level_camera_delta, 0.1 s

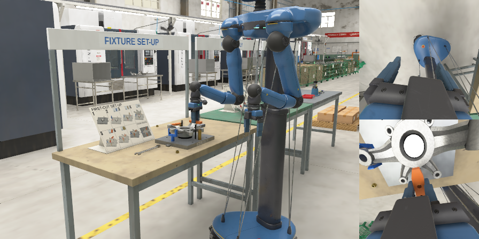R 99 434 2073, 0 100 0, 62 0 78, 28. L 391 419 1695, 0 100 0, -44 0 90, 94. Base. Camera 1432, 0 20 98, 100 1 0

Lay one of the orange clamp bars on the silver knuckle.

R501503500500499500472 L500500500 B500500500
